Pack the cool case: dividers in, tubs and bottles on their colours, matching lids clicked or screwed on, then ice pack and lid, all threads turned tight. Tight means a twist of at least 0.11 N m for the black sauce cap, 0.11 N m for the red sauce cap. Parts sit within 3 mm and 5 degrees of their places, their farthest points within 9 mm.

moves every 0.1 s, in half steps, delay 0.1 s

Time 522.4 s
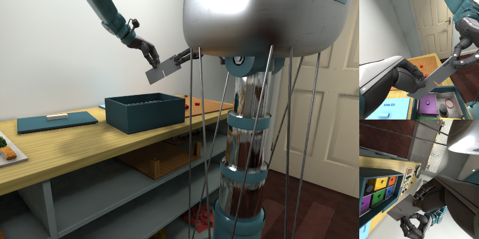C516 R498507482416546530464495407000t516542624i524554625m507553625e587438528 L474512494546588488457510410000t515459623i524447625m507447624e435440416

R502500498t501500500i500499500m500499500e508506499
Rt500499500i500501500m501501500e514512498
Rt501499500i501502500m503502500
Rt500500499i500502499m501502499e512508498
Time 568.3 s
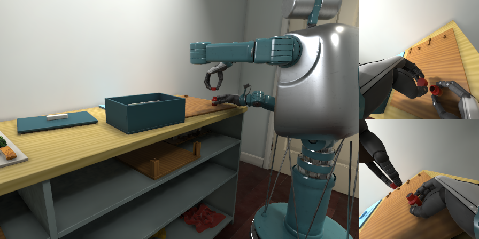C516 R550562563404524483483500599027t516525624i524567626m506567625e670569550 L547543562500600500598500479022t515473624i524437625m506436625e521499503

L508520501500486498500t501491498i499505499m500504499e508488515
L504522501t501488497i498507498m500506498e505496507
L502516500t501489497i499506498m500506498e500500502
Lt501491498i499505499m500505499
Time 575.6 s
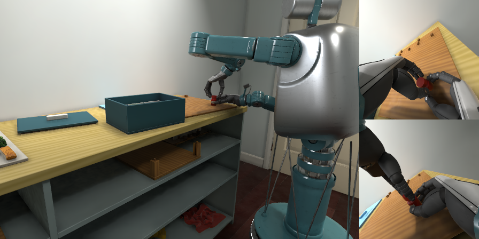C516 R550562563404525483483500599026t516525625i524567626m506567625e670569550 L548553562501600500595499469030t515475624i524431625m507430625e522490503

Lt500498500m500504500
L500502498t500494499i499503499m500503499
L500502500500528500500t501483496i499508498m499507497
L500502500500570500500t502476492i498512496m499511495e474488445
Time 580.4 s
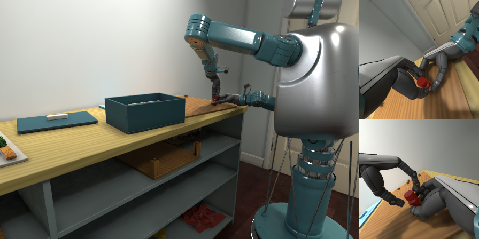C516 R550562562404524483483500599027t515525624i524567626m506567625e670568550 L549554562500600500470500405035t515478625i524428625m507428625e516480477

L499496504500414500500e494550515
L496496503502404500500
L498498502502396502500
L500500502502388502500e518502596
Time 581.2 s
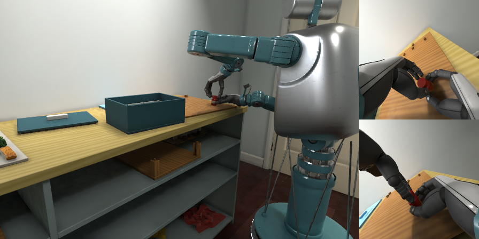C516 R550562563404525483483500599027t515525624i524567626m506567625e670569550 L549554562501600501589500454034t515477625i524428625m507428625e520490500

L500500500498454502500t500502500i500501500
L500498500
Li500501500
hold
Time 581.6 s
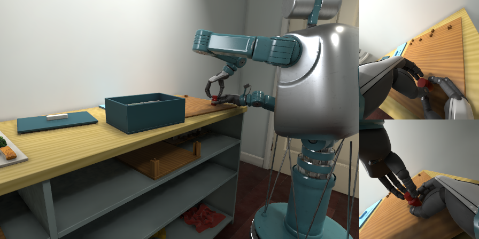C516 R550562563404524483483500599027t515525624i524567626m506567625e670569550 L549553562500600500600500493032t515476624i524430625m507430625e525488510

Lt500497500i500502500m500503500
L500502498t500495500i500505500m500505500
L498504498t500495500i500505500m500505500e500486498
Li500501500m500502500e502482500
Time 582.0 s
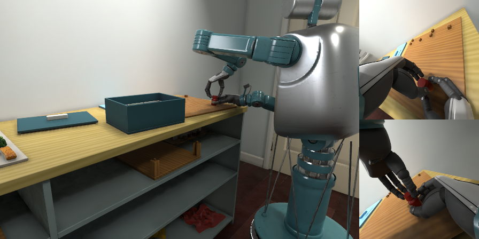C516 R550562563404524483483500599027t515525624i524567626m506567625e670569550 L549553562500600500600500492028t515474624i524432625m507432625e525488510

Rt500504499i499498499 L500500500500506500500t501487497i499505499m500505498
Rt501509499i499495499m500496499 L500500500500544498500t502475491i498511496m499511495e483484466
Rt501515497i499492498m500493498 L498502498500586498500t503467486i498516494m499516493
Rt502519495i499490497m500491497 L498500498500608500500t503471488m499514494e460484407
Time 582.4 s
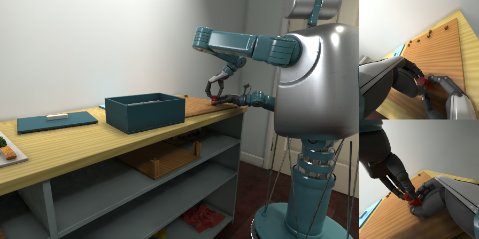C516 R550562563404524483483500599026t515526624i524567625m506566625e670569550 L548554562500600500598500480020t516469624i523435625m506435625e524485507

Rt501516495i499491497m500493497 L500500498500614500500i498516495m500515494
Rt501512497i499493498m500495498 L500500500500616500500t502473489i498515496m500514495
Rt500509498i499495499m500496499 L500500500500612500500t501475490i498513496m500512495e477502402
Rt500509498m500497499 L500500500500602500500t500478492i498511496m499510496
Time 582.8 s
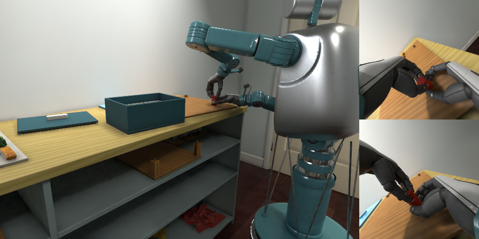C516 R550562563405525483483500599024t516527624i524566625m507565625e670569550 L548554562500600499563499422018t516469624i524435625m506436624e517483487

L500502500500590498500t500483494i498509497m499508497e497480454
Rt500508498i499495499 L500502498502580498500t500487496i498507498m500506498
Rt501507498i499496499m499497499 L500500500502572500500t500488496
L498500502500566500500t500487496i499507498e498508498
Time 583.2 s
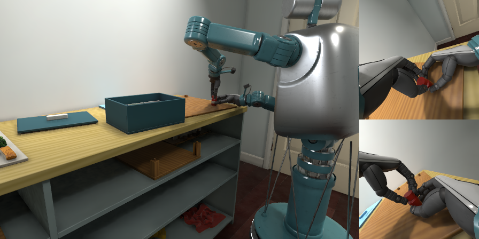C516 R550562562404524483483500599025t515526624i524566625m507566625e670569550 L548554562500600499491499400019t516469624i524435625m506436625e515480477

Rt501509498 L500502502500564500500t500485495i499508498m500508497e494536503
Rt501513497i500494498m500496498 L500502500500570500500t500483495i499509498e491562505
Rt501515496i499492498m500494498 L502500498500580500500t500482494i499510497m499509496e493574519
Rt501516496 L502502500500588500500t500481494
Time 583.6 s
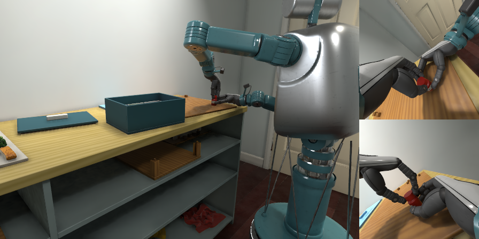C516 R550562563404524483483500599025t515526624i524566625m506566625e670568550 L548554562499600500446499416019t516470624i524435625m506436625e515486477

Rt501517496m500494498 L500500500500600500500t500482494m500509497
L502500500500602500500
Rt502515496 L502500500500568498500t501481494
Rt502513496i500494498m500495498 L502500500500528500500
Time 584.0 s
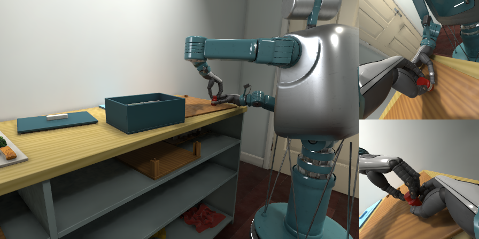C516 R550562562404524483483500599024t515526624i523566625m506565625e670569550 L548554562500600500408500460019t515470624i524436625m506436625e516496488

Rt501511498i500495499m500496499
Rt501510498m500497499 Lt501483495i498508498m499508497
Rt501511498m500496499
Lt501484495
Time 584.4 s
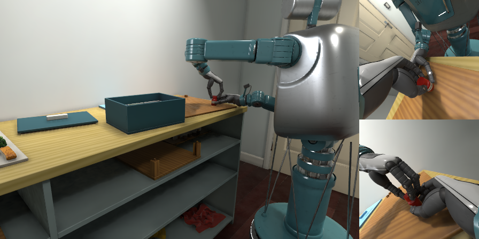C516 R550562563404524483483500599025t515526624i524566625m506566625e670569550 L548554562500600500402500480019t515470624i524436625m506436625e516497491

Rt501509498i499496499m500497499 L500500500500506500500t502481494i499509497m500509496
Rt501507498i499497499m500498499 L500502500500544500500t502477492i499511496m500511495
Rt501506499 L500502500500586500500t502476491i498512496
L500500502500606500500t502474490i498513496m500512495e540502593
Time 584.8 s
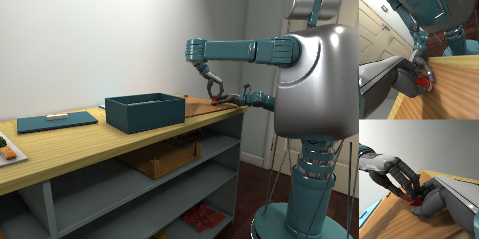C516 R550562562404525483483500599025t515526624i524566625m507566625e670569550 L548554562500600500400500492019t515470624i524436625m506436624e517498494

Rt502510498i500496499m499497499 L500500500498604500500t502473490
Rt502514497i499495499m499496499 L502500500498568500500m500513495
hold
Ri499495499m500496499 Lt502475491i498512496m499512496
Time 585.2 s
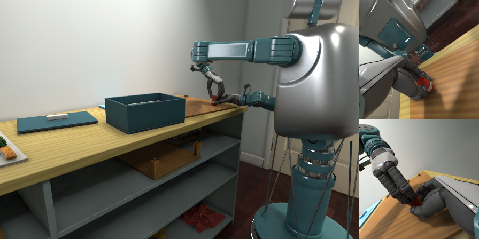C516 R550562563404524483483500599025t515525625i524565625m506565625e670569550 L548554562500600500416500554019t515470624i524436625m506436625e525498510

Rt502512497 Lt502477492i498511497m499510496
Rt502511498i500495499m500497499 L500500500t502479493i498510497
Rt501509498i500496499 L500500500500516500500t501481494i498509497m500508496
Rm500498499 L500500498500544500500t501482495i498508498m500508497
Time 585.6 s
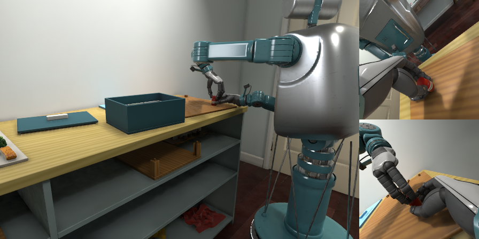C516 R550562562404524483483500599025t515526625i524566625m506566625e670569550 L548554562500600500417500556019t515470624i524436625m506437625e525498510

Rt501508498i499497499 L500500500500562500500t501483495m500507497e524492537
Rt501507499 L500500500500570500500e526480539
Rm500498500 L500500500500556500500t501483495e523472531
Rt501511498i500496500 L500500500500528500500t500484495i499508497
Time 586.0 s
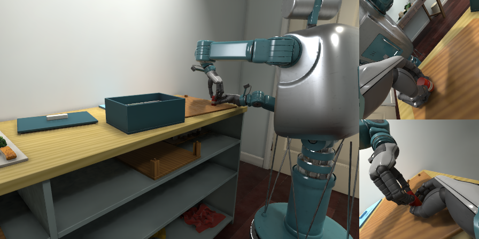C516 R550562563404524483483500599025t515525625i524565625m506565624e670569550 L548554562500600500444500583019t516471624i523436625m506437625e529496517

Rt501512497m500498500 Lt499484495m500506498
Rt501509498i500497500 Lt499483495
Rt501507498i500498499m500499499 Lt499480493i499510497m500508497
Rt501505499m501500500 L500500500500508500500t499478492i499511496m500509496
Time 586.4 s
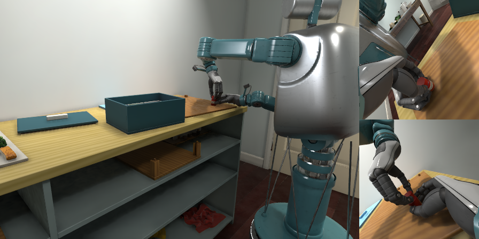C516 R550562563404524483483500599024t515526625i524566626m506565625e670569550 L548554562500600500455500589019t516470624i523436625m506437625e531494518

Rt500504499i500499499m500501500 L500500500500546500500e515482516
Rt500505499m500500501 L500500500500578500500
Rt500508498i499498500m499498500 L502500500498562500500t499477492i498511497m500510496e517482518
Rt501511497i499496499m500496499 Lt500476492i498512497
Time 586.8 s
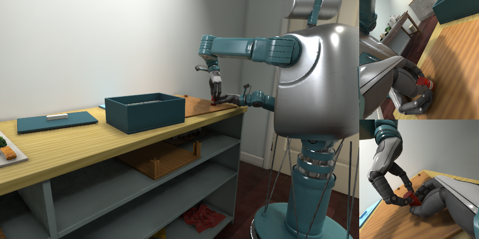C516 R550562563404524483483500599025t516525625i524566625m506566625e670569550 L548554562500600500482500598019t516470624i524436625m506437625e533492521

Ri499495499 L500500500500504500500t500476491
Rt501510498m500497499 Lt500477492
Lt500479493i498511496m500510496
Rt501511498 L500502500500512500500t499481494i498510497m500508497
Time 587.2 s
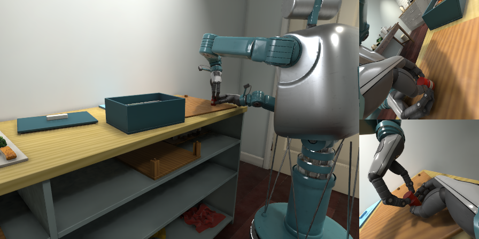C516 R550562563404524483483500599024t516526624i524566625m506565625e670569550 L548554562500600500493500600019t516470624i524436625m506436625e534491522

L500502500500532500500t499483494i498509497e507482503
Rt501509498i500496499 L502500500500536500500m500507497
Rt500507498i500497499m500499499 L502500500500522500500t499483495e507482505
Rt500505499i500498500m500499500 Lt499481494m500508497
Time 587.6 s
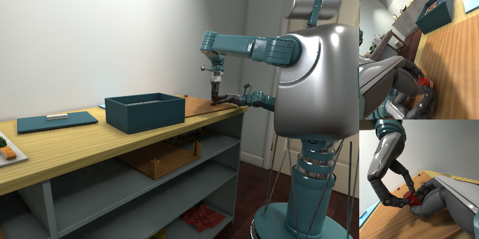C516 R550562563404524484483500599023t516527624i524565625m506565625e670569550 L548554562500600500510500600019t516470624i524436625m506436625e535488523

Rt500504499m500500501 Lt499480494i498510497m500509497
Rt500507499i499497500m500499500 Lt499480493m500509496
Rt500505499 Li498511497
Rt500502500i500499500m500499500
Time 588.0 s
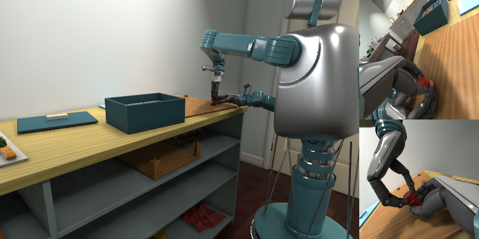C516 R550562563404524484483500599024t516526624i524566625m506566625e670569550 L548554562500600500513500599019t516470624i524436625m506436625e535487523

Rt500499500i500501500m500501500
Rt500499500i500502500
Rt500498500i500502500m500502500
Rt500498500i500503500m500503500
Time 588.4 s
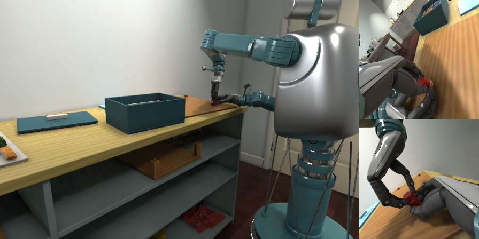C516 R550562563404524483483500599026t515525625i524567626m506566625e670569550 L548554562500600500513500599019t515470624i524436625m507436625e535487523

Rt500494500i500506500m500507500 Lt501481494i498510497
hold
Rt500497500i500504500
hold
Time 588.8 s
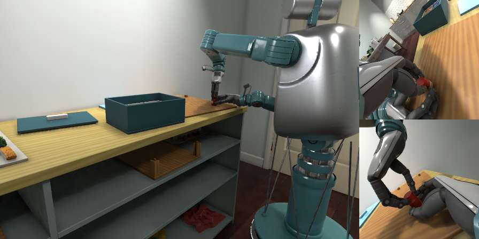C516 R550562563404524483483500599037t515520625i524573626m506573625e670569550 L548554562500600500513500599019t513470624i524436625m507436625e535487523

Rm500501500 Lt503481494
hold
hold
hold
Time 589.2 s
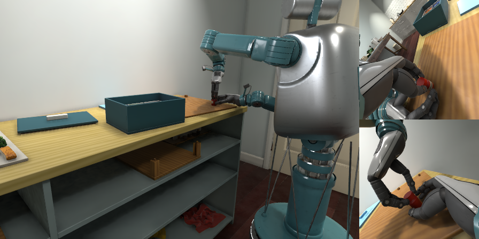C516 R550562563404524483483500599040t515519625i524574626m506574625e670569550 L548554562500600500513500599019t514470624i524436625m507436625e535487523

Lt502486496i499507498m500507498
R500500500500500498500 L498500500t501495499i500502499m500502499
R498498500501500496500 L496500501t500501500i500499500m500499500
R496498501503498491500 L494498501t500501500i500499500m500499500
R496496499502496488500 L494498499500492500500t500501500i500498500m500498500
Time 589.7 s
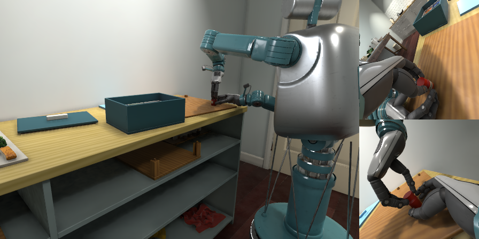C516 R550562563405526483483500599040t515519625i524574626m506574625e670569551 L548554562500600500513500599022t514471624i524435625m507435625e535487523

R494496499504494483500 L496498501500456500500t500502500i500498500m500498500
R494498499504494483500 L500500500500414500500t500506500i499494500m500494500
R494498501504496485500 L500500500500394500500t501507500i500494500m500494500e476516475
R496498499502496490500 L500500500500390500500t501505500
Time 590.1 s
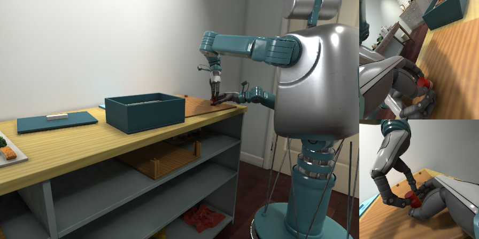C516 R549562562409536481479500598040t515519625i524574626m506574625e667567555 L547554562500600500482500598028t514474624i524432625m507431625e534489521

R498498498501498494500 L500500500500390500500e462500449
L500500498500388500500
L498498498500388500500
L500500498500390500500t501499500e454494412
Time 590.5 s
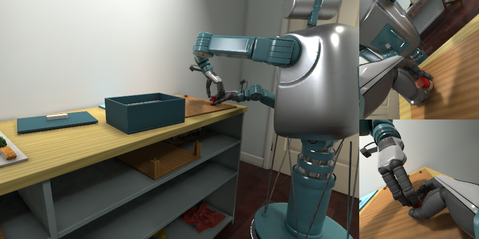C516 R549562562411541480478500598040t515519625i524574626m506574625e665566556 L547554562500600500423500564037t514479624i524427625m507427625e526490511

L500500500502390500500t501494499i500503499m500503499
L502500500502396500500t500498500i500502500m500502500e468482410
L500500500502434498500t500494499i499503500m499503499
L502498500502474498500t501488497i499506499m499506498
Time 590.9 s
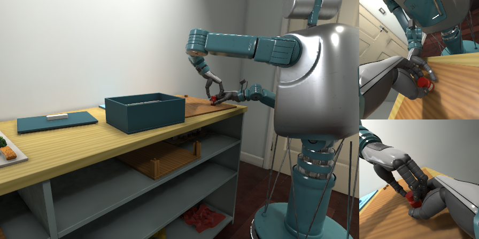C516 R549562562411541480478500598040t515519625i524574626m506574625e666566556 L547554562499600500402499480032t515476624i524429625m507429625e518488493

Lt500502500i500499500m500500501
L500500500t500506501m500498501
Lt500508502
Lt500503501
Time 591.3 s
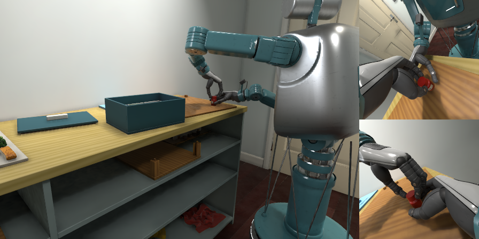C516 R549562562411541480478500598040t515519625i524574626m506574625e666566556 L547554562500600500405500469027t515473623i524431625m506431625e517488490

Rt500504500i500496500m500497500
Rt500506500i500494500m500495500 L502502500
R502498502t500506500i500494500m500495500 L504504497t500496500i500502500m500502500
Rt500506500i500494500m500495500 Lt500494500i500504500m500504500
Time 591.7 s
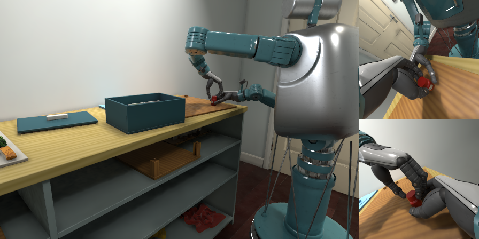C516 R549562562411541480478500598034t515522625i524571626m506572625e666566556 L547554562500600500405500469034t515478624i524429625m506429625e517488490

Rt500505500i500494500m500495500 L500502500m500504500
Rt500501500i500498500m500495500 Lt500495500i500504500m500505500
Rt500509498i499495499m500497499 Li500504500m500505500
Rt502525492i498488496m499490496 Lt500501500i500504500m501500500
Rt504539483i497481493m499484492 Lt500492498i500502500m500503499
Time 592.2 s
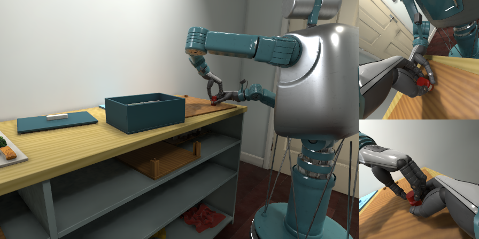C516 R549562562411541480478500598025t515526625i524566626m506567626e666566556 L548554562500600500405500469023t515472625i524434625m506434626e517488490

Rt505541480i497479492m499482491 Lt502477492i499508497m500510495
Rt505541480i497478491m499481491 Lt503469487i498513495m499515493
Lt502478492i498510497m499512495
Lt502478492i498511497m499512495
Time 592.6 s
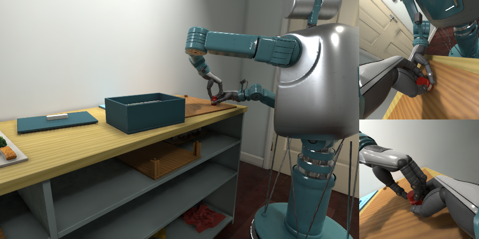C516 R549562562411541480478500598022t515528624i523565625m505566625e666566556 L548555562500600500405500469019t516468624i524435625m506434625e517488490

Lt502476491i498512496m500513495
Lt502477491
Li498511496
L500500498498508500500t502478492m500512495
L500500498498540500500
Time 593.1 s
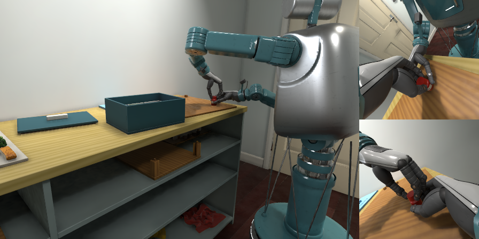C516 R549562562411541480478500598022t515528624i522565625m505566625e666566556 L548555562500600500405500469019t516469624i524435625m506434625e517488490

L500500500500568500500t502477491i499512497m500513495e519506558
L500500500500554500500t502473489i499514496m500514494
Lt500471488m499515494
Lt499473488
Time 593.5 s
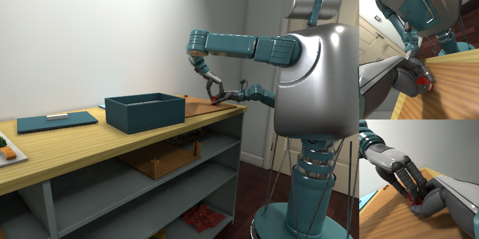C516 R549562562411541480478500598022t515528625i522565625m505565624e666566556 L548555562500600500400500503018t519469624i524435625m506435625e519489498

Lt498474489m500514494
Lt498476490i498512496m501513494
L500500500500514500500
Rt503542480i498479492m501483493 L500500500500538500500t497477491i498511496m500513495
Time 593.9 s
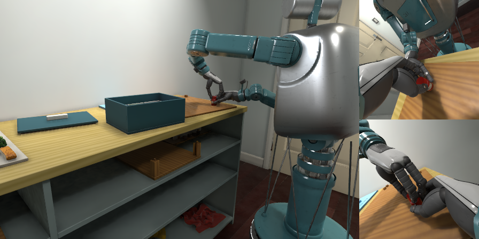C516 R549562562411541480478500598022t515528625i522565625m505565624e666566556 L548555562500600500400500504018t519468624i525436625m506435625e520489499

L500500500500542500500t496478492i498510497m500512496
L500500500500524500500
Lt495479492
L500500498500502502500
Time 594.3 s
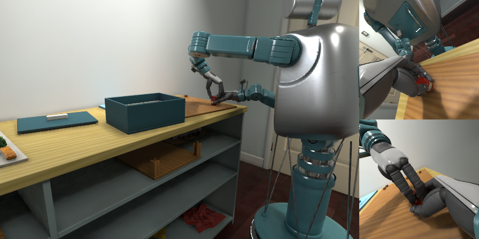C516 R549562562411541480478500598022t515527625i523564625m507565624e666566556 L548555562501600500403500526018t519468624i524436625m505435625e522491504

Lt495480493i498509497m501511495
Lt494480493
Rt502533487i499484495m498487495 L500500500
R500500500t500512497i500494499m499495499 Lt494479492
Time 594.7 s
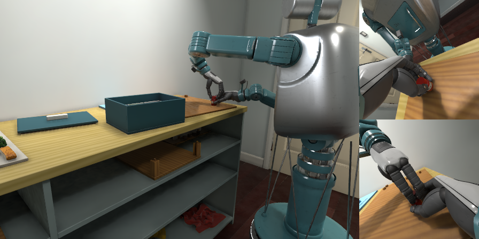C516 R549562562411541480479500598022t515527625i523564625m507565624e666566556 L548555562500600500403500526019t519469624i524436625m506435625e522490504

Rt500499500i499500500m501500500 Lt495477491i499509497
Rt500499500i499501500m501501500
Rt499499500i499502500m501502500 Lt496475491i498511497m499514495
Rt499499500i500502500m500503500 Lt499478492i498509498m499514495
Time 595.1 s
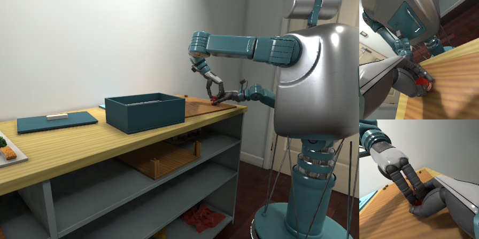C516 R549562562411541480478500598026t516525625i523566626m507566625e666566556 L548555562500600500403500526019t514468624i524436624m507433625e522490504

Rt499494499i500505500m500506500 Lt501483494i499505498m499513495
Rt500490499i501512499m499513500 Lt503484495i499504499m500513495
Ri501512499 Lt503486496
Rt500495500i501506500m499505501 Lm500512496
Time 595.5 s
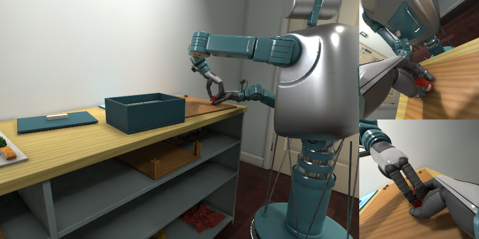C516 R549562562411541480478500598039t515519624i523573625m507574625e666566556 L548554562500600500404500526019t511468624i524437624m506433626e522490504

Rt500499500m500499500
Rm500498500 Lm499511496
Rm500499500 L500500500
Lt503486496i499504499
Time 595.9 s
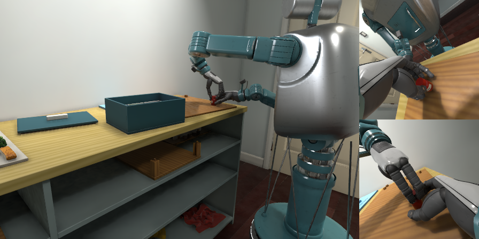C516 R549562562411541480478500598049t515515624i524579625m506579625e666566556 L548554562500600500404500526019t512469624i524437625m507433625e522490504

R502500500
Lm500510496
Lt501489497i499503499m500508497
Lt500496499i500501499m500502499
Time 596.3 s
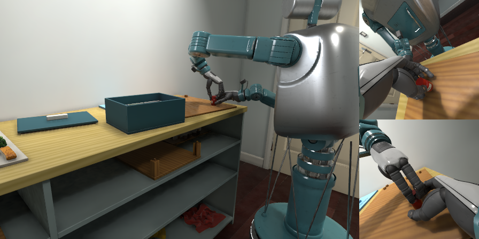C516 R549562562411541480478500598048t515515624i524579625m506578625e666566556 L548554562500600500404500527019t514469624i524437625m506434625e522490504

R500500502 L500498500t499500500i500499500m500499500
R504498501 L500496500t499501500i500499500m500499500
R509496503 L500496500t500502500i500498500m500498500
R517492504 L500492500t500502500i500498500m500498500
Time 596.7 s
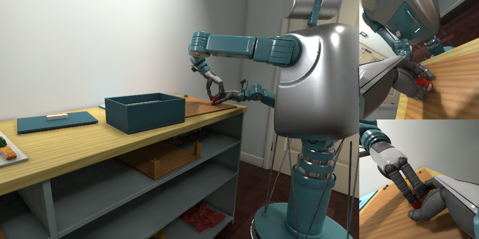C516 R549562562411541480478500598048t515515624i524579625m506578625e666566556 L548554562500600500404500526022t514471624i524435625m506432626e522490504

R527488506e522504515 L500482500t500507500i500494500m500495500
R540482510e531504520 L500450500t501509500i500491501m500493500
R546474511e533504519 L500418500t501508500m501495500
R531452505e511498517 L500402500
